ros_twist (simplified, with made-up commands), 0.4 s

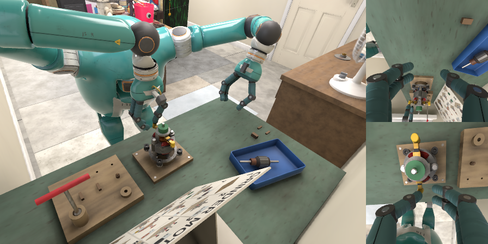R 428 -73 133, 1 2 -100, 8 -100 -2, 17, tips 0 -17 144, 12 17 147, -12 16 146. L 466 223 132, 5 -42 -91, 99 12 0, 49, tips 0 34 146, 12 -33 147, -12 -33 147. Base. Camera 854 -263 526, -62 45 -65, 54 84 7

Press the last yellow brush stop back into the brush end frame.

right_twist: {linear: {x: -0.002, y: 0.000, z: 0.043}, angular: {x: 0.01, y: 0.00, z: 0.00}}
right_gripper: {position: 0.020}
right_thumb: {thumb_x: 0.000, thumb_y: -0.002, thumb_z: 0.003}
right_index: {index_x: 0.000, index_y: 0.000, index_z: 0.000}
right_middle: {middle_x: 0.000, middle_y: 0.000, middle_z: 0.000}
left_twist: {linear: {x: 0.000, y: 0.000, z: 0.000}, angular: {x: 0.00, y: 0.00, z: 0.00}}
left_gripper: {position: 0.050}
left_thumb: {thumb_x: 0.000, thumb_y: 0.000, thumb_z: 0.000}
left_index: {index_x: 0.000, index_y: 0.000, index_z: 0.000}
left_middle: {middle_x: 0.000, middle_y: 0.000, middle_z: 0.000}
cmd_vel: {linear: {x: 0.000, y: 0.000}, angular: {z: 0.000}}
